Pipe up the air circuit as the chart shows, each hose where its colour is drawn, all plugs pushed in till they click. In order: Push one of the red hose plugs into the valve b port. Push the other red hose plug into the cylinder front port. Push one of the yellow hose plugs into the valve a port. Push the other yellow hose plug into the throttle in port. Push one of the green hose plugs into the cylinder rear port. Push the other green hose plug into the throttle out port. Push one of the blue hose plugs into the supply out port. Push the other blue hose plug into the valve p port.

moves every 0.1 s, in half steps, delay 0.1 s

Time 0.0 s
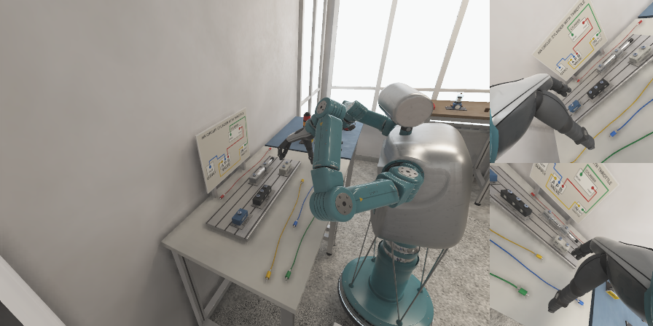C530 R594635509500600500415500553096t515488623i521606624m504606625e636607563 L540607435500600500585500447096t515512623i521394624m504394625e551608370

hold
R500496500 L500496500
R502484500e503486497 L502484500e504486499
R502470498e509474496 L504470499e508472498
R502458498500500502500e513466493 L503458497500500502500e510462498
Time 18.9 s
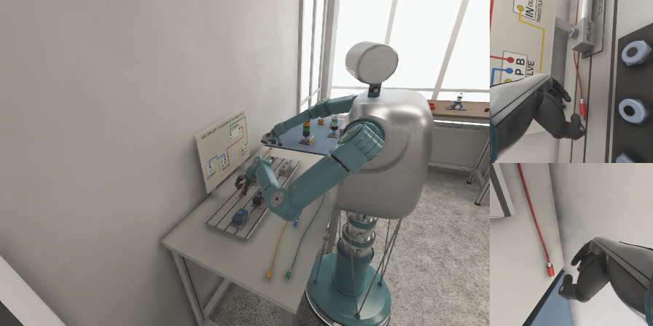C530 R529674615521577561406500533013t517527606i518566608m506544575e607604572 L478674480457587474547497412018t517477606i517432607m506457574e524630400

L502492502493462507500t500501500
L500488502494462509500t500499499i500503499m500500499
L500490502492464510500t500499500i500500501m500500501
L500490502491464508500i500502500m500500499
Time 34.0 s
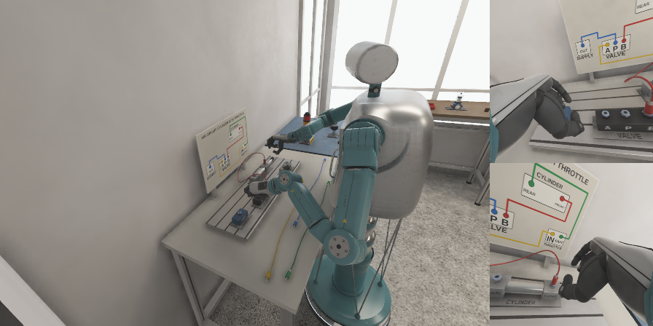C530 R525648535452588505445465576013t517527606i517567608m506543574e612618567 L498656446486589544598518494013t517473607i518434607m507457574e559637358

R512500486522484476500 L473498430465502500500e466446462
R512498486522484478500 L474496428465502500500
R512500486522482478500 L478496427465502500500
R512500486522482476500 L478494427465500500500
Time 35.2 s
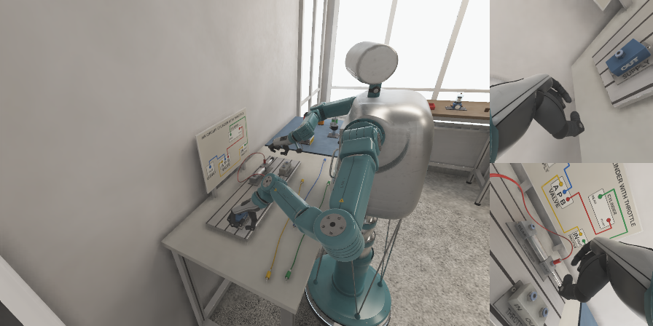C530 R534649527492591542407478530013t517527606i517567608m506543574e597607564 L483659399486595472598509480013t517473607i518434607m507457574e546606342

R506508491522484476500 L479528455465502500500
R506508491522484476500 L484530460467502500500
R504508489522484478500 L488536468470500502500
R505512493521484480500 L489540476470500502500
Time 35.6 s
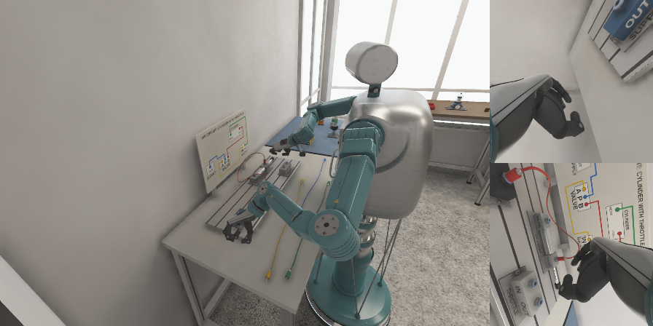C530 R535650526500583556402491515013t517527606i517567608m506543574e592605561 L479665389485585449597503478013t517473607i518434607m507457574e544608344

R503510495515488485500 L493536487476502500500
R502508498508494490500e488490492 L497528494486502501500
R500504498503498495500 L500516498494500501500
L500504500498500500500
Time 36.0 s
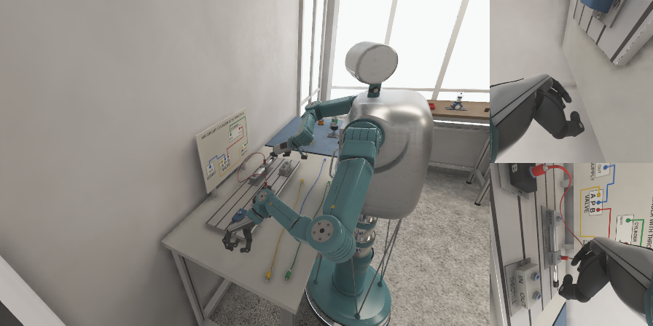C530 R536652525504577564400499507013t517527606i517567608m506543574e589603558 L478672386485577438597500477013t517473607i518434607m507457574e544616348

hold
hold
B499500500
B491500500
B476500500
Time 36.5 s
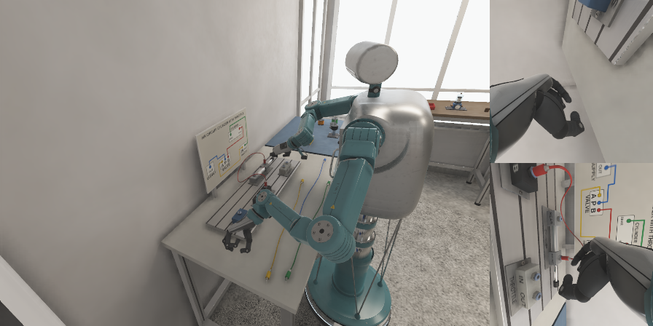C530 R536652525504577564400499507013t517527606i517567608m506543574e589603558 L478672386485576437597500477013t517473607i518434607m507457574e544617348

B461500499
L507498497 B451500499
B448500499
B452500499
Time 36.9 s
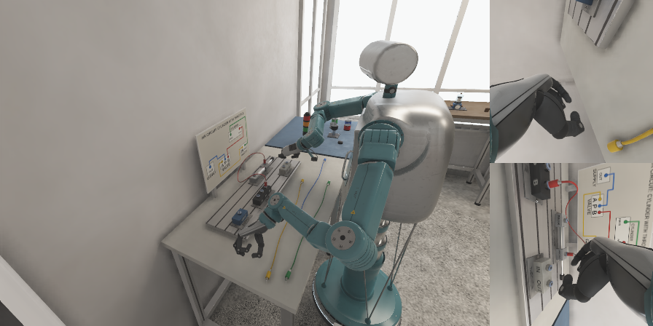C530 R549652518504577564400499508013t517527606i517567608m506543574e602603551 L491672378485576437597500477013t517473607i518434607m507457574e557617341

B461501500
B476501500
hold
hold
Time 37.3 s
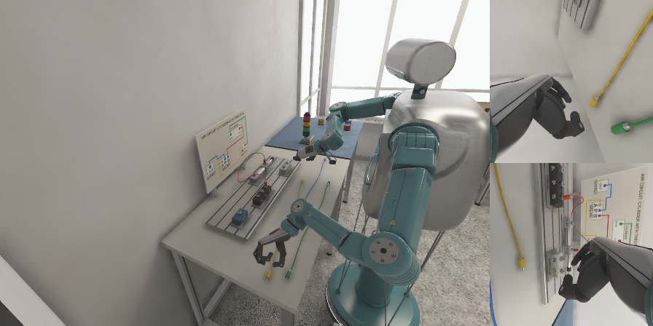C530 R565652509504577564400499508013t517527606i517567608m506543574e617603542 L506672369484576437597501476013t517473607i518434607m507457574e572617332

hold
hold
hold
hold
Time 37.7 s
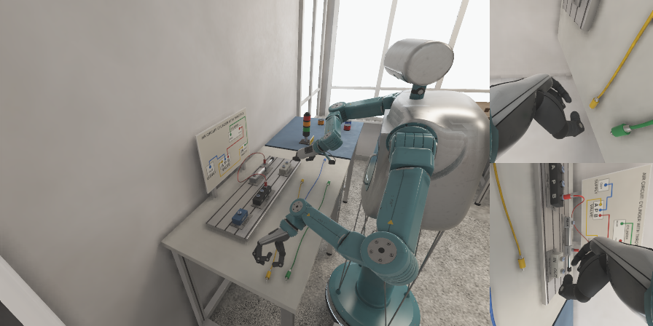C530 R564652509504577564400499508013t517527606i517567608m506543574e617603542 L505672370485576437597500476013t517473607i518434607m507457574e571617332

hold
R500512500
R500524500 L498502500
R498546502 L496504501
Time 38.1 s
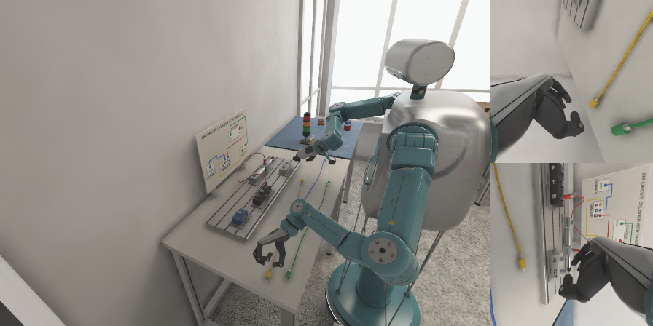C530 R564653509504577564400499508013t517527606i517567608m506543574e617603542 L505672370485576437597500476013t517473607i518434607m507457574e572617332

R498564502500498498500 L496506503
R498574500 L498506502
R500572500e504530487 L500506500
R502556500 L500506500
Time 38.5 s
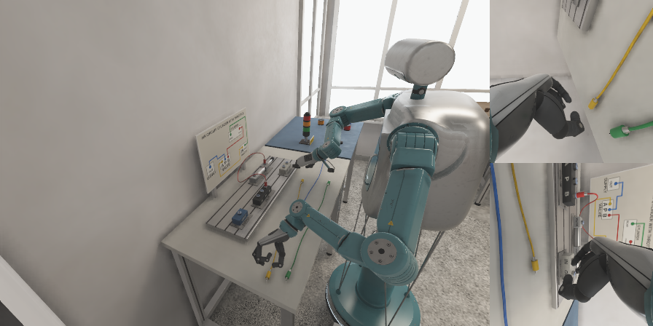C530 R564665510505577564400500507013t517527606i517567608m506543574e618609540 L505673370485576437597500476013t517473607i518434607m507457574e572618333

R500536500
R500518500
L500500500
hold
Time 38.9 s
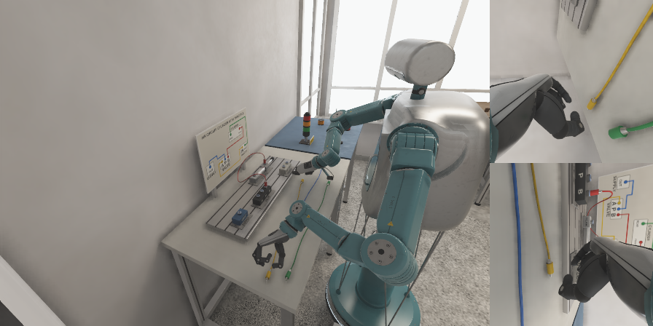C530 R564674510505577564400500507013t517527606i517567608m506543574e619613539 L505674370485576437597500476013t517473607i518434607m507457574e572619333

hold
R500514500 L500514500
R500528500 L500530498
R500540500 L500542498502500498500
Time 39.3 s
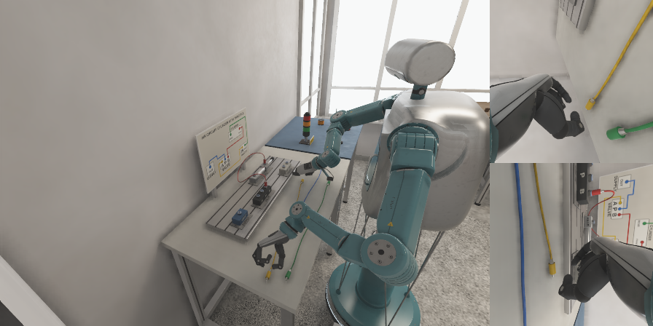C530 R564676510505577564400500507013t517527606i517567608m506543574e619614538 L505676370485576437597500476013t517473607i518434607m507457574e572619333

R500544500 L500546500
R500538500 L500538500
R500526500 L500528500
R500518500 L500518500
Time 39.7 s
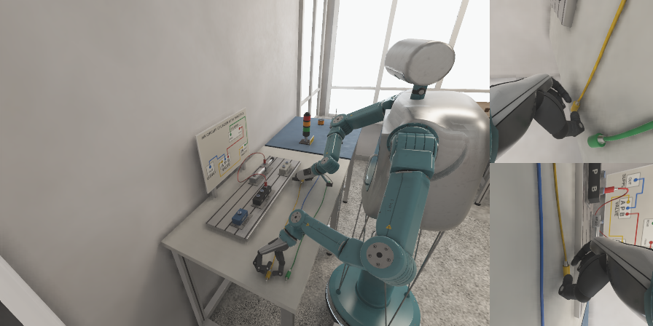C530 R564684510505577564400500507013t517527606i517567608m506543574e620618536 L505684370485577438597499477013t517473607i518434607m507457574e574624336

R500512500e497500494 L500512500
hold
Lt501500500i500500501
hold
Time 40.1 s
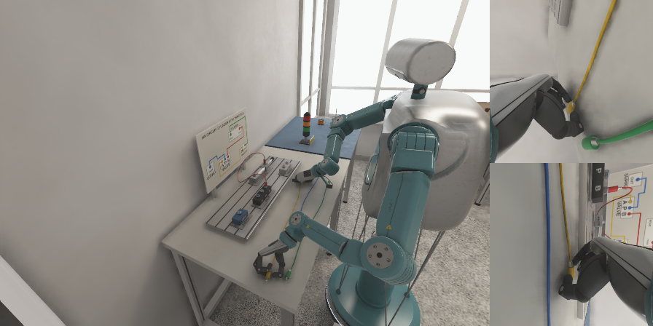C530 R564686510504577564400500507013t517527606i517567608m506543574e620618535 L505686370485577438597500477013t517473606i517434607m507457574e574625336

Rt501505500i501495500 Lt501495500i500504501
hold
Li501505500
Rt500502500i500495500 Li501505500
Ri500495500 Li500505500
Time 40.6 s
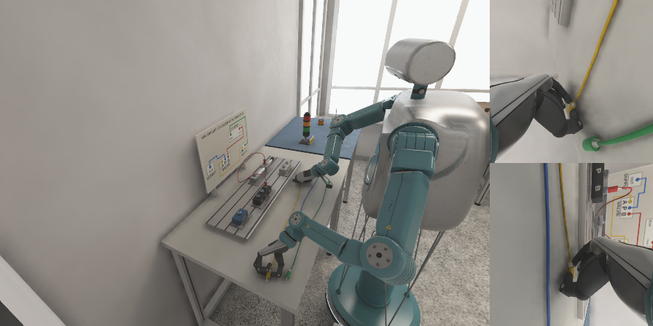C530 R564686510504577564400500507006t518532606i518563608m506543574e620618535 L504686370485577438597500476007t517468606i518437607m507457574e574625336

Rt500501500 Lt500499500i500504500
R500502500502500500500t500502500i501495500 Lt500498500i500504500
Rt500500499i500499499 Lt500499500i500500501
Rt501502498i501497498m500500498 Li500502499
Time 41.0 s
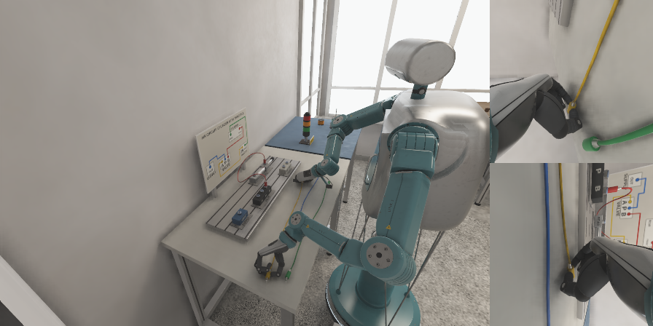C530 R563686510504576564400500507004t517532606i518559608m506543574e620618535 L504686370485577438597500476004t517467606i518440608m507457574e574625336

Rt501504497i501496497m500500497 Lt501498498i501503498m500500497
Rm500500497 Lt501496498i501505498
Rt500505499i500495499m500500497 Lm500500497
Rm500500497 Lt501496499i501506499m500500497
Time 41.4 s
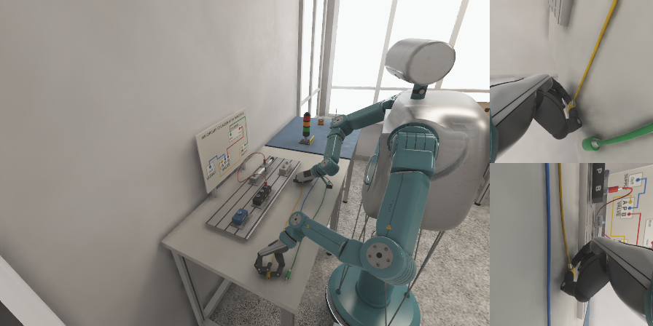C530 R564686510504576564400500507003t518533605i519559607m506543571e620619535 L504686370485577438597500476003t518466605i518441607m507457571e574625336

Rm500500497 Lm500500497
Ri501495498m500500497 Lm500500497
Lt500495498i501506498m500500497
Rm500500497 Lm500500497
R500498502t502509496i502492496 L504502499500498500500t501491496i502509495m500500497
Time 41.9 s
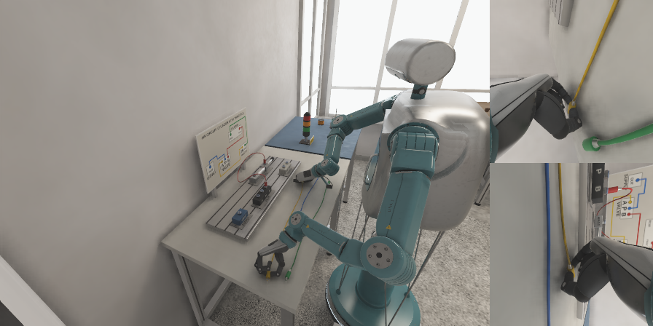C530 R564686509504576564400500507002t517533606i518558607m506543567e620619535 L504686370485577438597500476002t518466606i519441608m507457568e574625336

R500492502498500500500t502514492i502487492m500501498 L502496500t501486493i502514492m500499498
R498480502496502503500t502513493i502488494m500501498 L500484502504500499500t502485492i503515491m500499498
R498468502495504505500t501510495i499491496m500501498 L499468506506498499500
R497456507491506508500t502506498i495494497m500501498 L498456511510496500500t502487494i499514492m500499498
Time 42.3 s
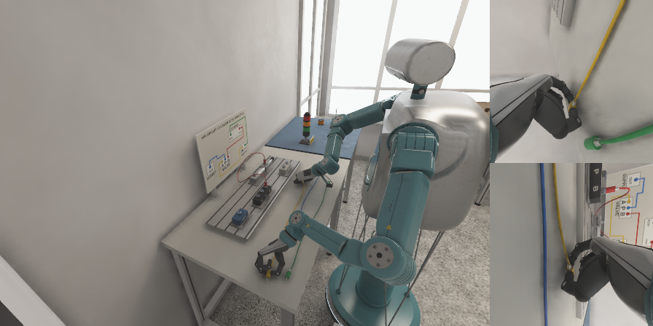C530 R564684510504577563400499507001t517535605i525557607m506544565e620618536 L505684370485578439597500477001t517465605i522442608m507456565e574624336

R494450509488510512500 L497450519516496501500t502491496i501510494
R492446512483516518500 L497446527523494502500t501493497i502508496
R490446514479518520500t502507496e515480528 L494444534529492501500
R489448516476518521500e518480529 L491446540531492500500e487486498
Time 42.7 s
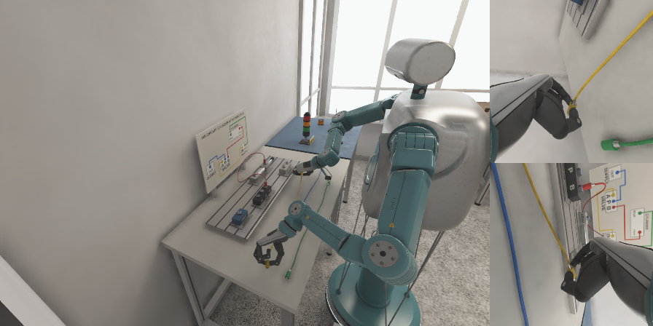C530 R562674511501583556402491515003t518534607i518558608m506545563e622615541 L504674375487584448598503481003t518466606i518442608m507455563e573620334

R487450519476518521500 L491450547531492502500
R486452521476520521500 L491452551531492502500
R486458521476520523500 L492456552531492500500
R485464519478518523500 L492462554531490500500
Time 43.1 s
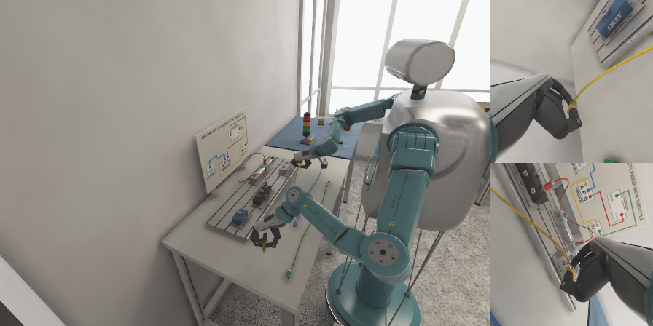C530 R559663514494592540407481531003t519534607i518558608m506545563e627611547 L502664385488594468599508488003t518466606i519442608m507455563e570619334

R484468521478518523500 L491468559531490502500
R484472523476518523500 L491474561531492502500
R484478523476518523500e523498514 L492478563533492502500
R484484523476520521500 L490482565533492502500
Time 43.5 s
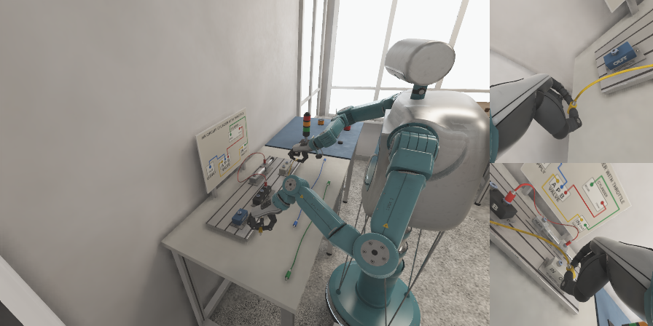C530 R556656518483595525416473548003t519534607i518558608m506545563e632611550 L501657398489599489599511497003t518466606i519442608m507455563e568625341

R482490524476520521500 L490488565531492502500
R482494524476518523500 L490494565531492502500i501508495
R484498523478518523500 L490498567531492502500
R484500521476518523500 L490500567531492502500t501492496i501509494
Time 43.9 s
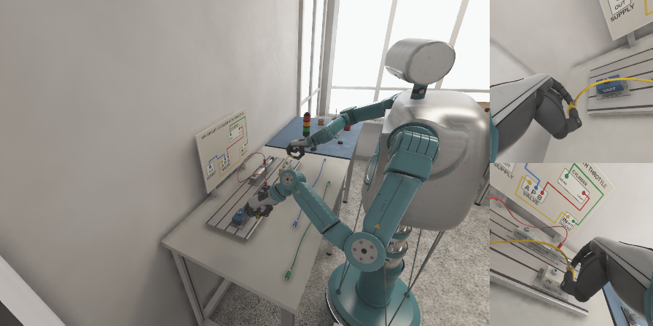C530 R551654523470595511429471564003t519534607i518558608m506545563e637613552 L498654413487598512599512506003t518466606i519442608m507455563e567632350

R482500522476518523500 L492502567531492502500t501490495i501511493
R484502523476520523500e516512501 L492502567531492502500t502488494i502512492
R484502523476520523500 L492502565531492502500t502487494i503513492
R484502521476518523500 L492502563533492502500t502488495i503512493e508524541
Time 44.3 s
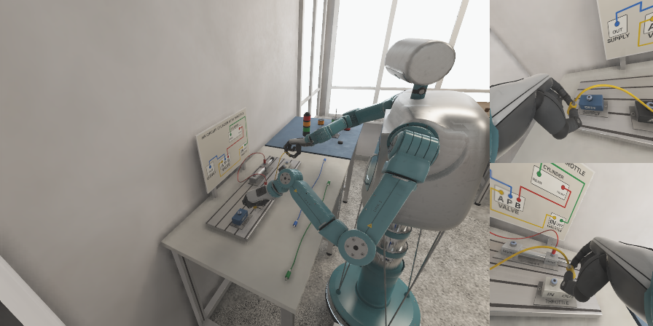C530 R547653527456590499444473578003t519534607i518558608m506545563e641616553 L496654428485593533598511514003t518466606i518442608m507455563e568639360

R485504519478518523500 L491504561533492502500t501493497i501508495e512522541
R486506521478520523500 L493506558531492502500t501492496i501509494e516524542
R485508519476518523500 L492508556531492502500t501494498i497508495e520524543
R487512517476518523500 L494512554531492502500t501493497e522524543
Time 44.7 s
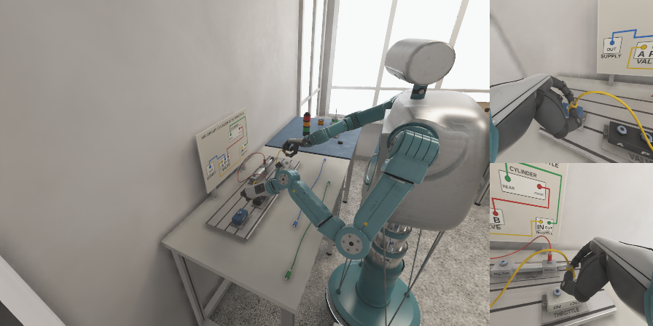C530 R543654531441580491460480589003t519534607i518558608m506545563e644620552 L494654442481583553597508522002t518466606i521442608m507455563e571644369

R489512516476518523500 L494514552531490502500t501494497e526522540
R489516516477518521500 L495516550531490502500i500508495
R489520514477518521500 L495520548529492503500t501493497
R490520512481514518500 L494520544525494501500
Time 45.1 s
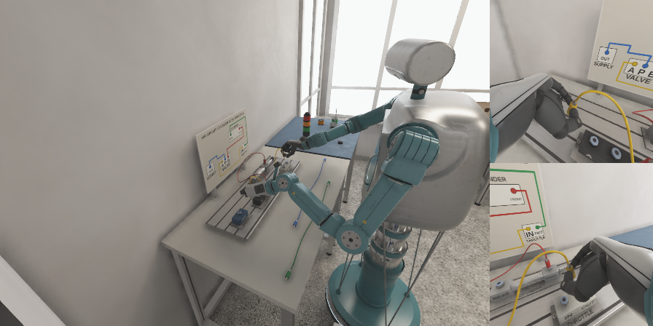C530 R540656535427568487475491596003t519534607i518558608m506545563e646625549 L492656454476568569595503530003t518466606i519442608m507455563e576648378

R492516512488510512500 L497516535516496501500
R493510507493506505500 L498510523508498500500
L500506508504498501500
R500502500
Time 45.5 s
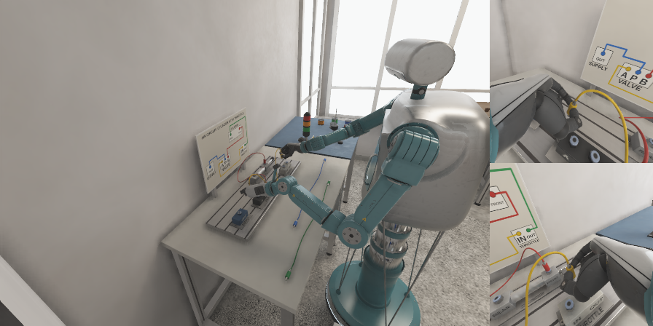C530 R538659537421559486483500598003t519534607i518558608m506545563e647628546 L492660462474559576594500533003t518466606i518442608m507455563e579651385

L500500500500500500500
hold
hold
hold
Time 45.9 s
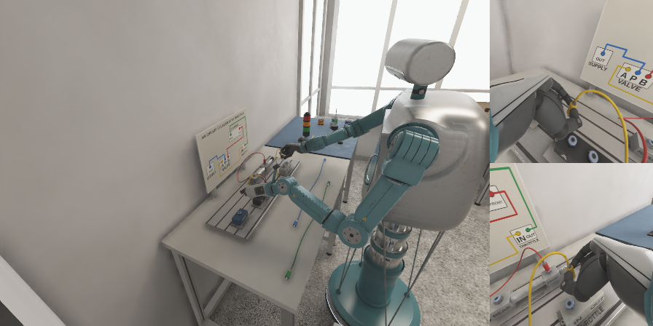C530 R538660537421559486483500599003t519534607i518558608m506545563e647628546 L491660462473558577594500533003t518466606i518442608m507455563e580651385

R502502489503500504500 L509502502505500503500
R504504477505500507500 L519504504509500506500
R505506464510500508500e497516484 L532508508514500511500e539514491
R506508458512500510500e496518480 L539510511517500515500e542512486
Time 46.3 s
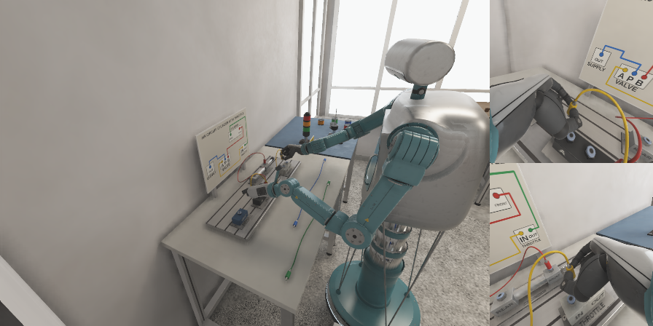C530 R538660534419557488483497598003t519534607i518558608m506545563e647630545 L494660463471554579594501533003t518466606i518442608m507455563e582652385

R505510464508500511500 L532512510514500511500e532510488
R504512479505500507500t499508496 L520514508507500507500e519506492
R500516492 L509516504e507502495
R500514498 L502514502502500500500e499498494
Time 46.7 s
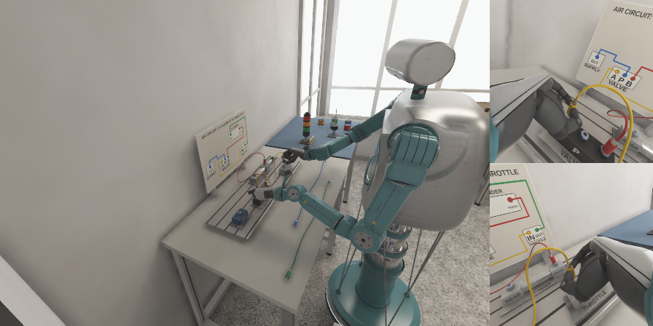C530 R539662528416553491483490598003t518534607i518558608m506545563e647634542 L500662465468545583594506534003t518466606i518442608m507455563e589654382

R500514500 L500514498
R500512500 L500512498
R500510500 L500510500
R500508502 L498508500
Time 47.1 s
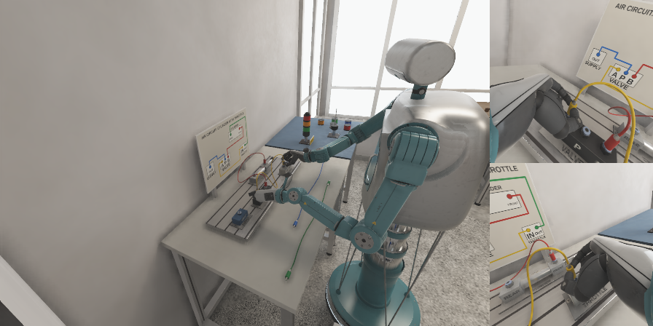C530 R539665527415553491483490598003t518534607i518558608m506545563e647635540 L500665465468544584594505534003t519467607i518443608m507455563e589654382

R500508502t501509495i502492496
R500506502t501511494i502491495 Lt499490496i502509495
Rt501512493i502489494 Lt499489495i502511494
Rt501514492i502488493 Lt500487494i503512493
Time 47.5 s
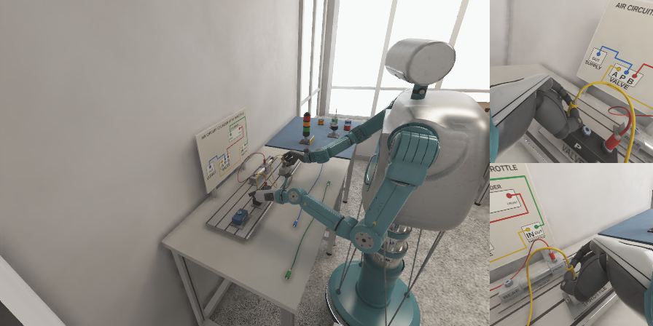C530 R539665527415553491483490598003t518534606i519558608m506545563e647635540 L500665465468544584594505534003t519466607i518443607m507455563e589654382

Rt501516491i502486492 L500506500t500485492i503514491
R500510502504500499500 L500512500498500502500t500484492
R500514502508500500500 L500516500497500505500
R500520502511500502500 L500520500497500507500
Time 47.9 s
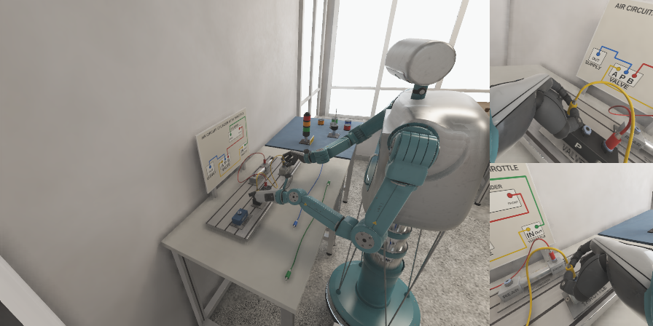C530 R539666527415553492483488598002t519534606i520557608m506545563e647635540 L500666465467544583594506534003t520466607i519443607m507455563e590654382

R500522502511502502500 L500524500497500507500e506502501
R500526502512502500500 L500528498495500505500e504502497
R500530500510500498500 L500530498494500503500e504502501
R500526500506500499500 L500526500496498503500e507502503
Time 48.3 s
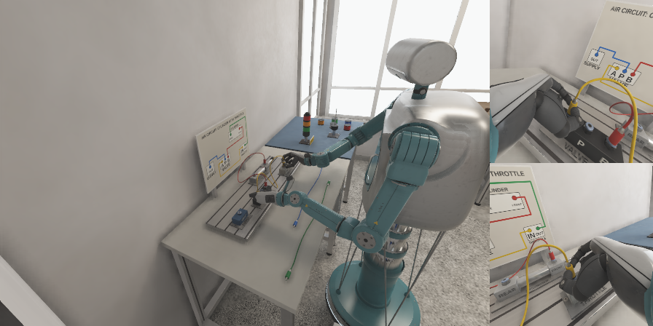C530 R539668528414551497484479597002t521534606i520557607m506545563e647636538 L500668465465544583594512533002t521466607i519443607m507455563e591654383

Le504502501
hold
hold
R500514502 L498514498
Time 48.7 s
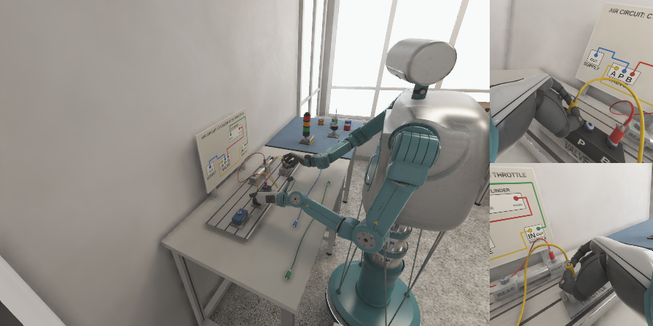C530 R539668528414551498484478596002t521534606i520557607m506545563e647637537 L500668465464543583593514534002t521465606i519442607m507455563e591654383

R500506502 L498506498t497486492i503515491
R500500502 L498500498
R500494500 L500494498500500498500
R500494500
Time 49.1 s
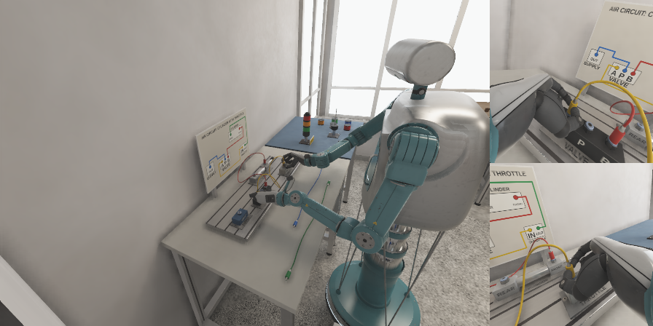C530 R539668528414552497484478596002t521534606i520557607m506545563e647637538 L500668465464544582593513534002t521466607i518443608m507455563e591654382

hold
hold
L500494498
hold
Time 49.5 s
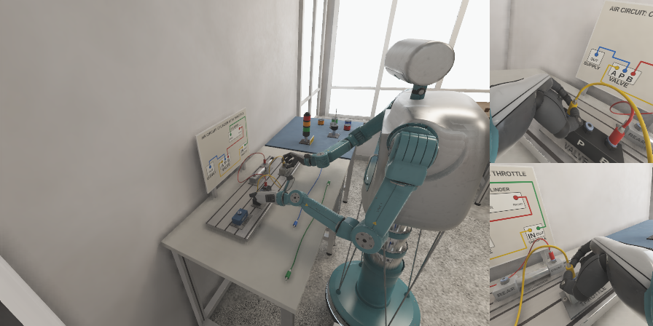C530 R539667528414552497484478596002t520534607i520557608m506545563e647637538 L500667465464544582593513534002t520466607i518443608m507455563e590654382

L498494498
Lt498485491i503515490
L500494498
hold
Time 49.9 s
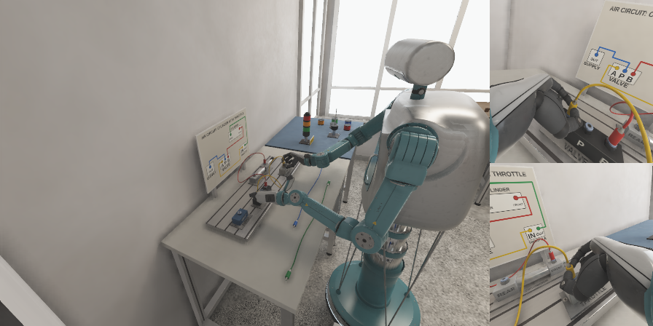C530 R539667528414552497484478596002t520534607i520557608m506545563e647637538 L500667465464544582593513534002t519466607i519443608m507455563e590654382

hold
hold
R500500502 L498498498
R500502502t501512493i501489494 L498500498t499488494i502511493
Rt500504498i500496498 Lt499496498i500504498
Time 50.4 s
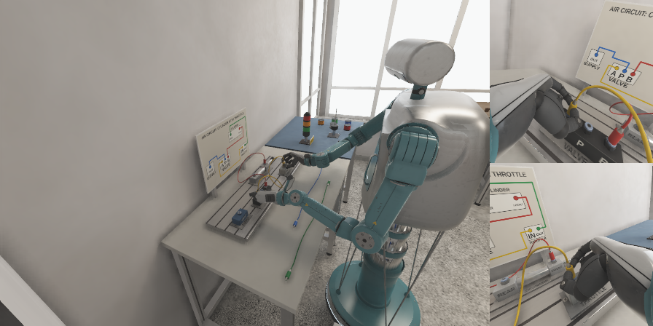C530 R539667528414551497484478596002t520534607i520557608m506545563e647637538 L500667466464544582593513534002t519466607i520443608m507455563e590654382

Rt500499500i500501500 L497500496t500501500i499499500
R500502500t500499500 Lt500501500i495498500
Rt499498500i500502500 Lt500502500i498498500
Rt500497501i500502500 Lt500503500i500498500
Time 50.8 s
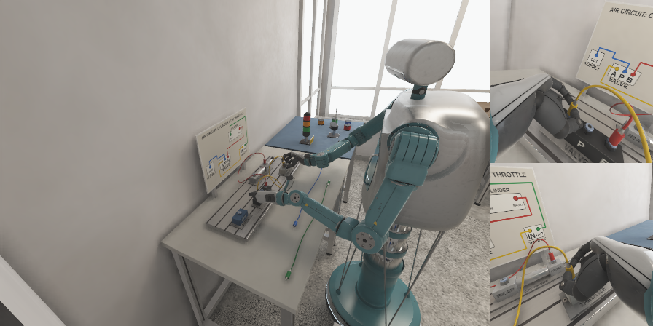C530 R539667528414551498484478596005t520532607i520559608m506545563e647637538 L500667465464544582593513534005t519468607i520442608m507455563e590654382

Rt499494500i500507500m500499502 Lt499505500i499493500m500501502
Rt498493501i498508500m500499505 Lt498507499i498492499m500501506
Rt498497500i498506500m500500506 Lt499504500m500502507
Rt498500499m500500506 Lt499500499m500501507
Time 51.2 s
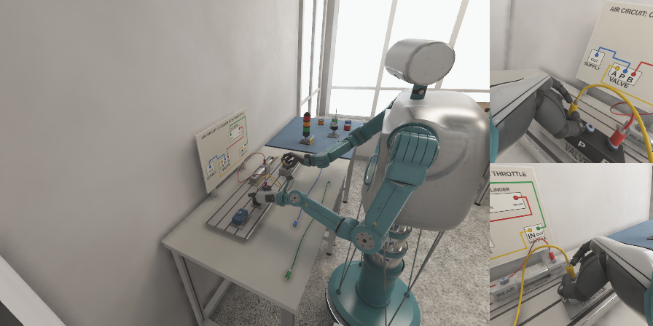C530 R539667528414552498484478596014t519526608i519566608m506544566e647637538 L500667465464544582593513534014t518474607i518435608m507456566e590654382

Rm500500506 Lm500500506
R506496501m500499505 L503496495
R514488499m500499504 L506490487
R524478499502498498500e516488519 L509480474498500500500m500500501
